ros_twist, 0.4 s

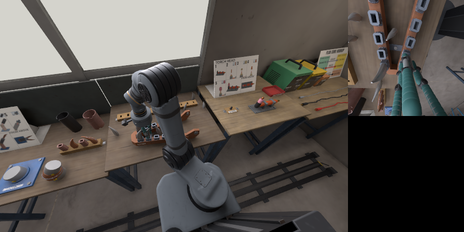R 428 205 109, 0 1 -100, -63 -77 -1, 25. Base. Camera 15 148 728, 62 -17 -76, -27 -96 0

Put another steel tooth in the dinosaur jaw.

twist: {linear: {x: 0.001, y: -0.001, z: -0.025}, angular: {x: 0.00, y: 0.00, z: 0.00}}
gripper: {position: 0.000}
cmd_vel: {linear: {x: 0.000, y: 0.000}, angular: {z: 0.000}}
